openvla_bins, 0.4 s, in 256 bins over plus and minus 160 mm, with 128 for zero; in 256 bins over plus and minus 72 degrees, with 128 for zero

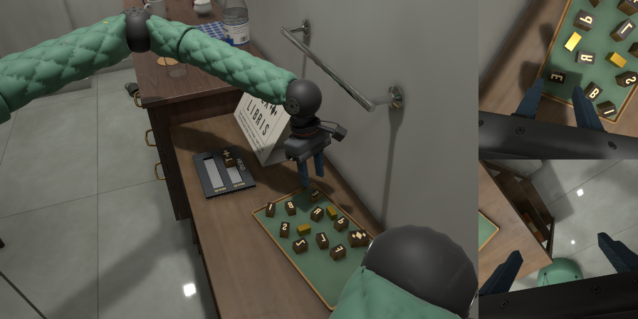R 162 260 444, 6 77 63, 0 64 -77, 110. L 183 43 924, 21 85 48, -76 45 -47, 43. Camera 711, -7 -77 -64

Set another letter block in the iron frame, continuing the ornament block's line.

128 128 128 128 128 128 255 135 140 131 128 128 128 99
